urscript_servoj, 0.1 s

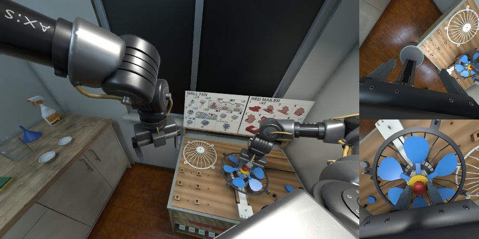R joints 80 82 -108 118 -66 -14 -6, 318 -503 1007, 0 0 -100, 77 64 0, 40. L joints 139 -10 -113 106 -44 38 -148, 382 -61 1302, 0 0 -100, 0 -100 0, 110. Torso joints 930. Base. Head -22 39. Camera 130 -32 1637, 72 -29 -63, -37 -93 0
servoj([1.3973, 1.4300, -1.8857, 2.0663, -1.1467, -0.2405, -0.1036]) # right
rq_move(163) # right
servoj([2.4270, -0.1699, -1.9699, 1.8571, -0.7736, 0.6549, -2.5856]) # left
rq_move(0) # left
set_torso([0.930])
set_base([0.000, 0.000, 0.0000])
set_head([-0.3805, 0.6800])

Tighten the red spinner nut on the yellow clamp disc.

servoj([1.3811, 1.4330, -1.8693, 2.0714, -1.1452, -0.2508, -0.6264]) # right
set_base([0.000, 0.000, -0.0003])
